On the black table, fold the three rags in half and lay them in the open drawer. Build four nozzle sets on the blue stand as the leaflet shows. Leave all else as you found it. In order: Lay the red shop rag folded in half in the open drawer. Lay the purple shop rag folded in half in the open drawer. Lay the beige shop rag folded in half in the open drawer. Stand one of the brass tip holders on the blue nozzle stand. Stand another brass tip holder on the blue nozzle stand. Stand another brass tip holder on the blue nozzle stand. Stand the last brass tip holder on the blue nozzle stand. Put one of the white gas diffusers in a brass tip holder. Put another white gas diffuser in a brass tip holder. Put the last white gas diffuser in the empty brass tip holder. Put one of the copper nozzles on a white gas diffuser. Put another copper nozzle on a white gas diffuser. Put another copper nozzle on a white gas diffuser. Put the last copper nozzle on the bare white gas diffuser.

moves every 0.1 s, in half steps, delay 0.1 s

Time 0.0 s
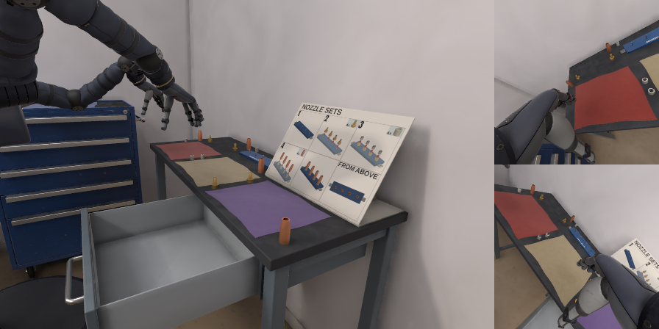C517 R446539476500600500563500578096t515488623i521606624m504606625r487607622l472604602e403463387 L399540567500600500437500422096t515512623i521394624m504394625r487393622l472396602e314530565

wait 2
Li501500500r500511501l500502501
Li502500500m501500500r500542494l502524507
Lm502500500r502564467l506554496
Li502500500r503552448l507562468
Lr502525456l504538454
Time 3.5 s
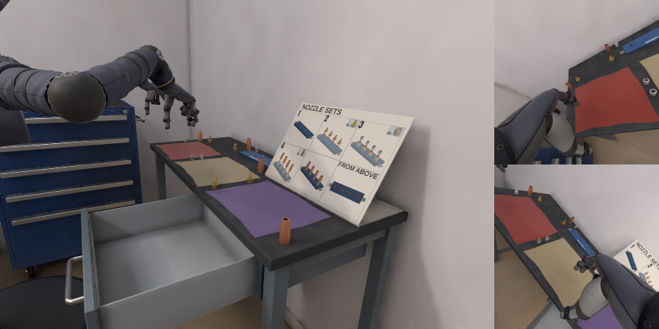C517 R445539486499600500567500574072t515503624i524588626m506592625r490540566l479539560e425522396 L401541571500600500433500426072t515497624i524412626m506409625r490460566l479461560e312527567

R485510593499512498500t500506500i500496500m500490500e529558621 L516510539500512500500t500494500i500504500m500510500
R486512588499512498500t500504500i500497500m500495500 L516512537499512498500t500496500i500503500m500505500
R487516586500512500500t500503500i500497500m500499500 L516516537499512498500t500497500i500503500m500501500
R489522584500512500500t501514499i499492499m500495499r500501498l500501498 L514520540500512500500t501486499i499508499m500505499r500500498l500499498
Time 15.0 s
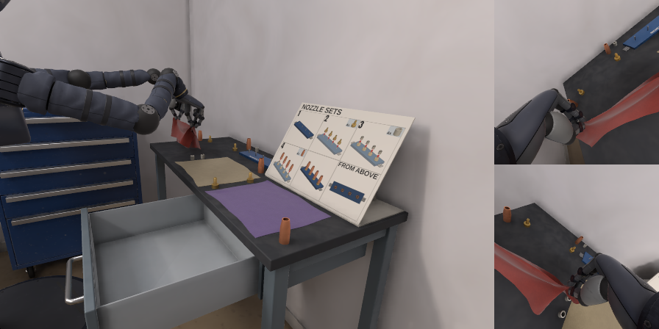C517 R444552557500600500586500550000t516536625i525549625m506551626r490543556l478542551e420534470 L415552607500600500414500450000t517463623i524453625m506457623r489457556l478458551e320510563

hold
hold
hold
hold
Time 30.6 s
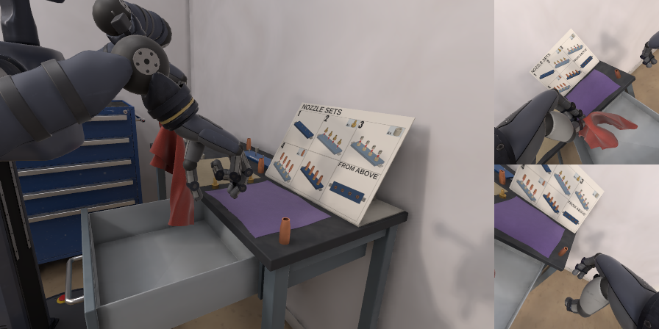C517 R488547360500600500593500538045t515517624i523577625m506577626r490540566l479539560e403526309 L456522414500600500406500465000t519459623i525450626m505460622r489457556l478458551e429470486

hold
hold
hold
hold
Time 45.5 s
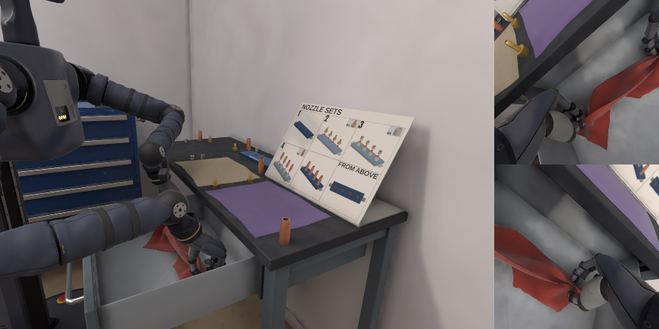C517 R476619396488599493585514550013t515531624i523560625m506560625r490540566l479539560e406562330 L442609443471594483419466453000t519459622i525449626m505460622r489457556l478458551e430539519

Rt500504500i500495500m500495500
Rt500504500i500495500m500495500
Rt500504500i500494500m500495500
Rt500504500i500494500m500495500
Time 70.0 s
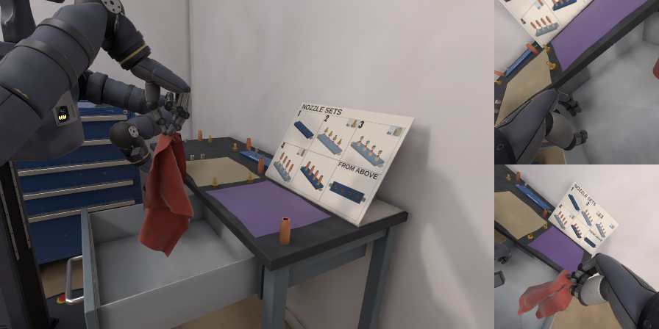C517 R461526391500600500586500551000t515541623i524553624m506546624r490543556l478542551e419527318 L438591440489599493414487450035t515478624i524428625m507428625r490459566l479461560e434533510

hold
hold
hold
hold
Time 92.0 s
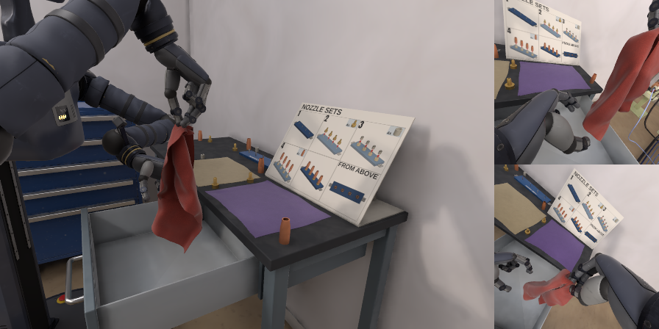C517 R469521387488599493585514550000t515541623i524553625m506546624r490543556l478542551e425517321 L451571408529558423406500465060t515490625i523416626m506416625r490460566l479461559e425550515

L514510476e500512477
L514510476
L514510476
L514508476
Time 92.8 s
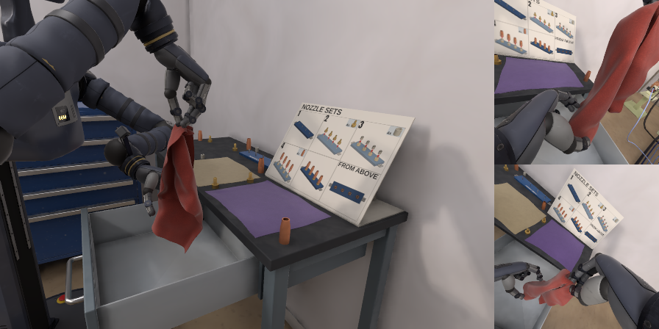C517 R469521387488599493585514550000t515541623i524553625m506546624r490543556l478542551e425517321 L456575398529557423406501465060t515490625i523416626m506416625r490460566l479461559e426553506

hold
hold
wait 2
Lt500495500i500503500m500504500
Li500504500m500505500
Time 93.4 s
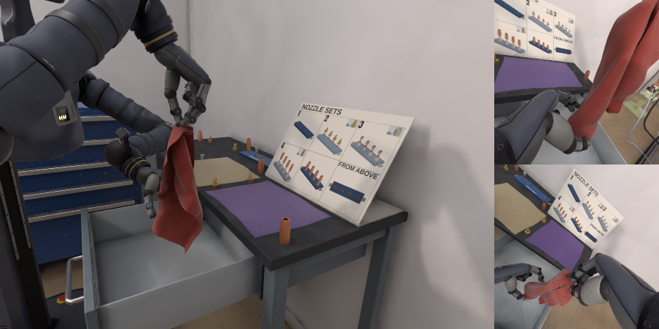C517 R469521387488599493585514550000t515541623i524553625m506546624r490543556l478542551e425517321 L457575397529557423406501465059t515490625i523416626m506416625r490460566l479461559e426553505

Lt500495500m500505500
Lt500496500i500504500m500505500
Lt500496500i500505500m500505500
Lt500496500i500505500m500505500
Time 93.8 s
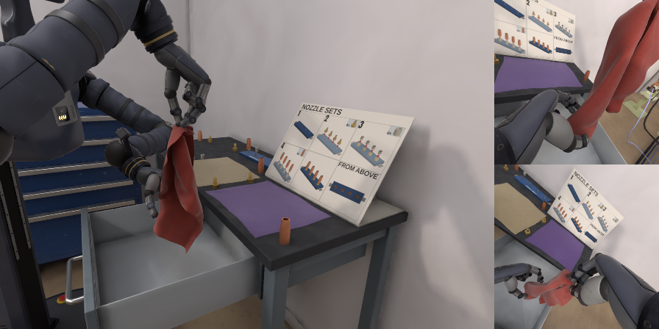C517 R469521387488599493585514550000t515541623i524553625m506546624r490543556l478542551e425517321 L457575397529557423406501465046t515484625i523421626m506423625r490460566l479461559e426553505

Lt500496500i500506500m500505500
Lt500496500i500506500m500505500
Lt500495500i500506500m500505500
Lt500495500i500506500m500505500
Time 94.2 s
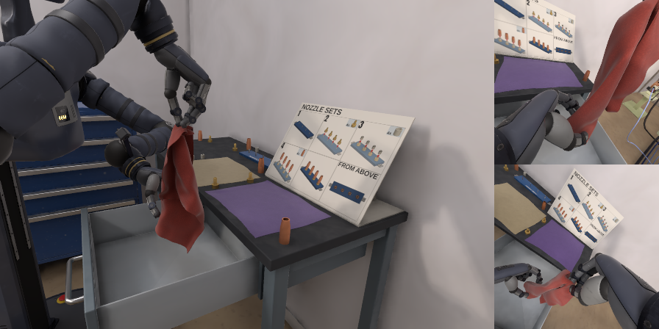C517 R469521387488599493586514550000t515541623i524553625m506546624r490543556l478542551e425517321 L457575397529557423406501465036t515480625i523428626m506429625r490460566l479461559e426553505

Lt500495500i500506500m500505500
Lt500495500i500506500m500505500
Lt500495500i500507500m500505500
Lt500494499i500506499m500505500
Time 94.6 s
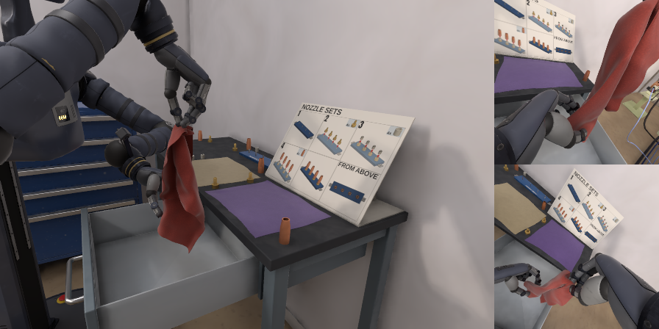C517 R469521387488599493586514550000t515541623i524553625m506546624r490543556l478542551e425517321 L457575397529557423406501465024t515474625i523435626m506435625r490460566l479461559e426553505

Lt500494499i500507499m500505500
Lt500495500i500506500m500505500
Lm500505500
Lt500497500i500505500m500505500
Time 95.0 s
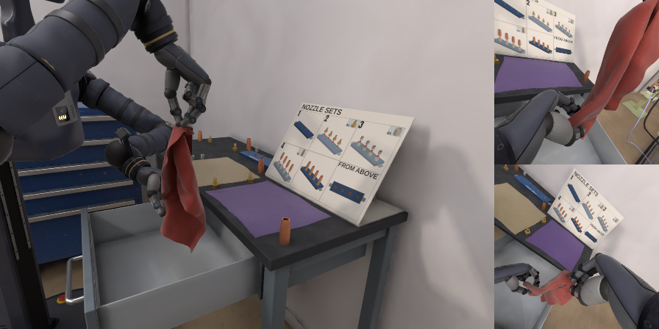C517 R469521387488599493585514550000t515541623i524553625m506546624r490543556l478542551e425517321 L457575397529557423406501465011t515468624i524443626m506441625r490460566l479461559e426553505

Lt500495500i500506500m500505500
Lt500495500i500506500m500505500
Lt500495500i500506499m500505500
Lt500495500i500506499m500505500
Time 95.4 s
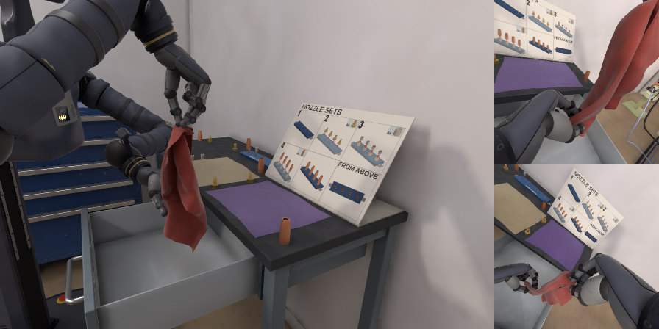C517 R469521387488599493585514550000t515541623i524553625m506546624r490543556l478542551e425517321 L457575397529557423406501465001t515464625i524448626m506447626r490460566l479461559e426553505

Lt500493499m500506499
Lt500495499i499503499m500502499
Lt501487496i498506498m500506497r500500499l500500499
Lt501480493i497509496m499509495r500500497l500500497
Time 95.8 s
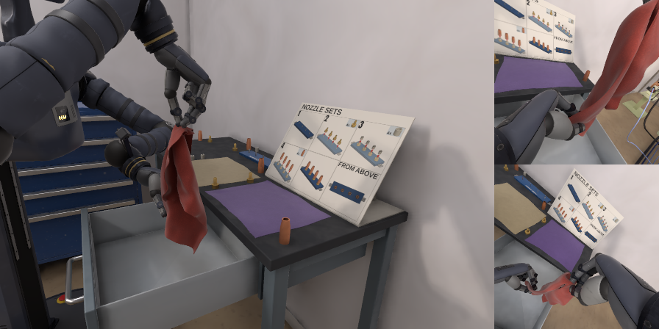C517 R469521387488599493585514550000t515541623i524553625m506546624r490543556l478542551e425517321 L457575397529557423406501465000t515464626i524451625m506448627r490460566l479461559e426553505

Lt502477491i496510495m499511494l501500497
Li496510496r500500497
Lt502478492r500500497l501499498
Ll500500498
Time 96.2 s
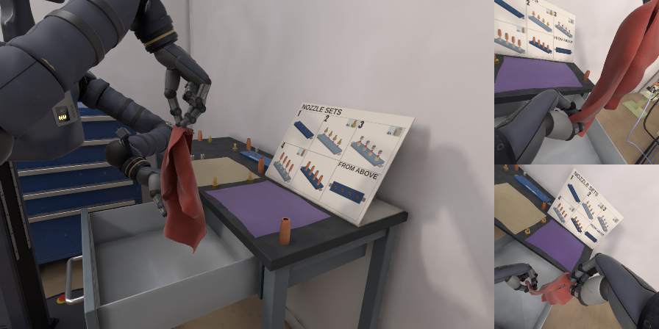C517 R469522387488599493585514550000t515541623i524553625m506546624r490543556l478542551e425517321 L457575397529557423406501465000t515463625i525450626m507449626r490460563l479461556e426553505

Lr500500497l500500498
Lr500500497l500500498
Ll500499498
Lr500499498l500499498
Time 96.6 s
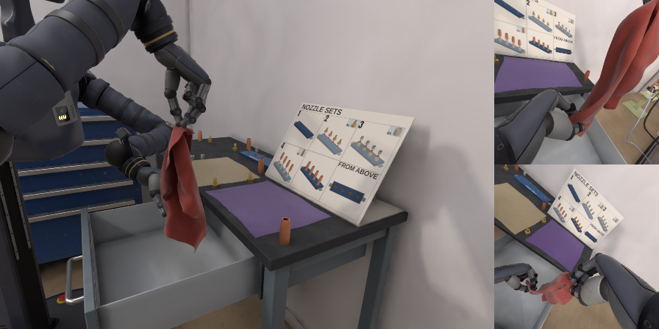C517 R469522387488599493585514550000t515541623i524553625m506546624r490543556l478542551e425517321 L457575397529557423406501465000t515463625i525451625m507449626r491460559l479460553e426553505

hold
Lr499499498l500499499
Ll500499499
Lr499499499
Lr500498499
hold
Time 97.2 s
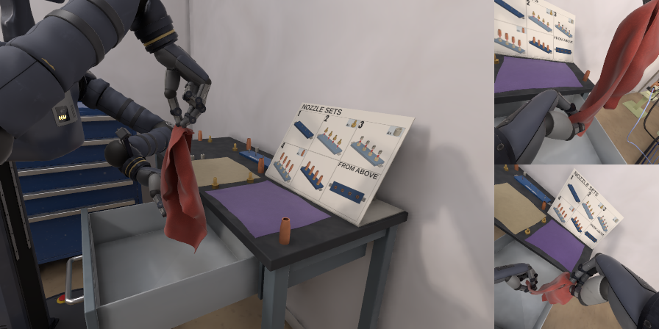C517 R469522387488599493585514550000t515541623i524553625m506546624r490543556l478542551e425517321 L457575397529557423406501465000t515463625i525451625m507449626r490457556l478459551e426553505

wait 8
R500504500 L496502509503500503500e503492505
R500508500 L490506519507498504500e504490509
R498514501 L483506531512498507500e504490515
R498518501 L478506537515498509500e503490518
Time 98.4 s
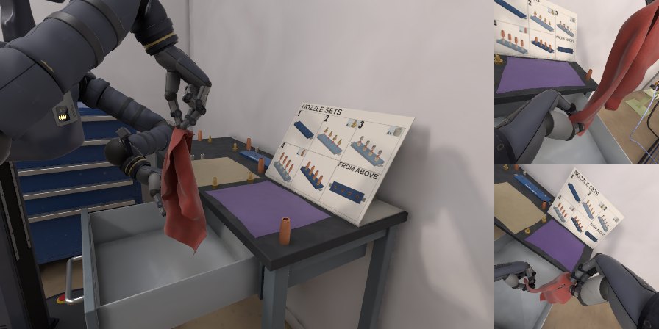C517 R469523387488599493585514550000t515541623i524553625m506546624r490543556l478542551e424518320 L455577401528562427407499464000t515463625i525451625m507449626r490457556l478459551e426551507

R501522502 L480504540517496510500e503488520
R501522502 L480502542517496510500e503488518
R500524500 L480498542517498510500e505486517
R500524500 L478496543518498512500e506484515
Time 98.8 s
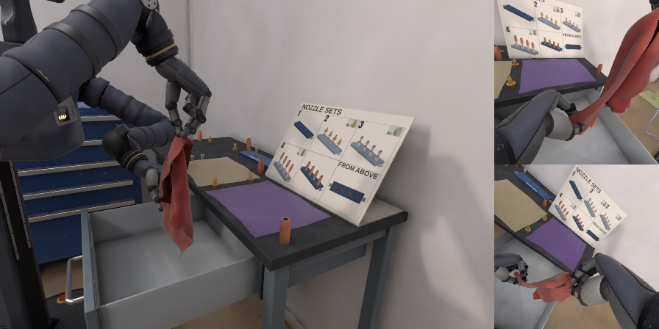C517 R469528387488599493585514550000t515541623i524553625m506546624r490543556l478542551e422519319 L451577411524572435408497462000t515463625i525451625m507449626r490457556l478459551e427549511

R500524500 L478492541518496512500e505484513
R498524501 L478488541520496511500e507482511
R498526501 L480486540520498511500e508478506
R500526500 L481486540520498513500
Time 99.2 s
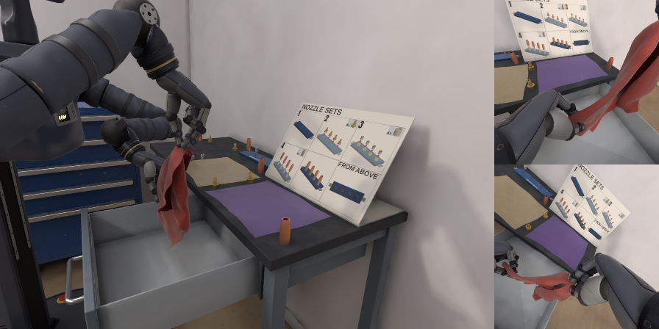C517 R469534387488599493585514550000t515541623i524553625m506546624r490543556l478542551e420521317 L446576420519582446409495459000t515463625i525451625m507449626r490457556l478459551e428545514

R500526500 L483484538520498513500
R500526500 L484480533520498513500
R500526500 L485478531518498514500
R500526500 L485474531518498514500e516462498
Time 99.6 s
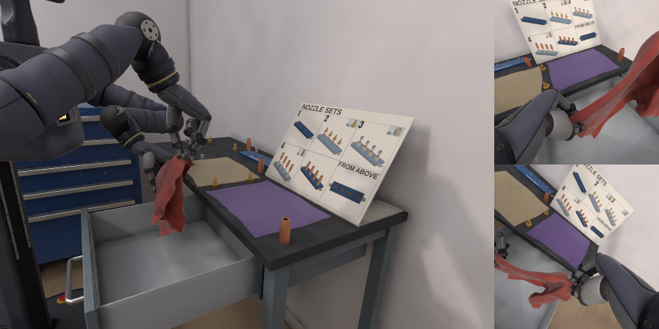C517 R469539387488599493586514550000t515541623i524553625m506546624r490543556l478542551e417523316 L442572428512590459410492457000t515463625i525451625m507449626r490457556l478459551e430541514

R498526501 L487472528518498512500e522444496
R500526500 L488470526520498511500e525432492
R499526498 L491470521520498513500e522434490
R500526500 L494468518519498516500e518436491
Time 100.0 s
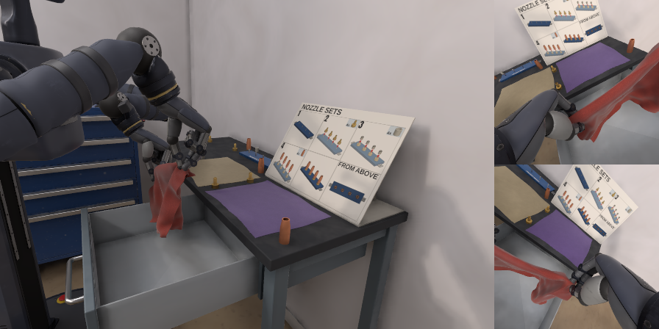C517 R469545387488599493586514550000t515541623i524553625m506546624r490543556l478542551e415524315 L439566434504596472411491454000t515463625i525452625m507449626r490457556l478459551e435528513

R500526500 L496466516519498516500e516434490
R500526500 L498464515518498514500e513430486
R498524501 L499464513518498514500e510432489
R498524501 L498464509516498514500e507434488
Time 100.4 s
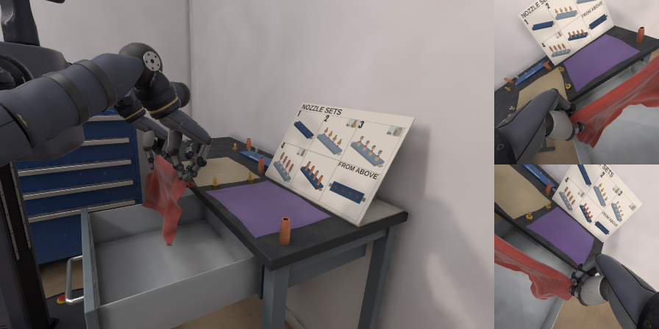C517 R469550387488599493585514550000t515541623i524553625m506546624r490543556l478542551e413525314 L439559438494599485413488452000t515463625i525452625m507449626r490457556l478459551e437514511

R500520500 L500470506513500511500e503442489
R500516500 L501478504510500508500e501458489
R500506500 L502486501505500505500
hold
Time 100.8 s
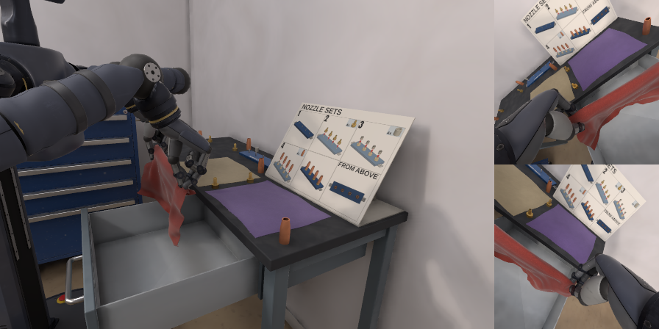C517 R469554387488599493585514550000t515541623i524553625m506546624r490543556l478542551e412526314 L439554439488599493414486450000t515463625i525452625m507449626r490457556l478459551e438505508

hold
hold
hold
hold
hold
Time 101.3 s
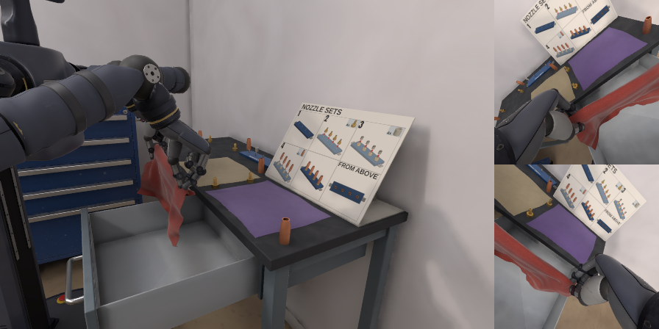C517 R469554387488599493586514550000t515541623i524553625m506546624r490543556l478542551e412526314 L438554439488599493414486450000t515463625i525452625m507449626r490457556l478459551e438505508

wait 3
R508506506 L505506505501500498500e499492504
R515512511501500498500 L513512511503500497500e498486507
R522522515503500495500 L523520517503500495500e496476516
R525528518504500493500 L526528520503500495500e494470516
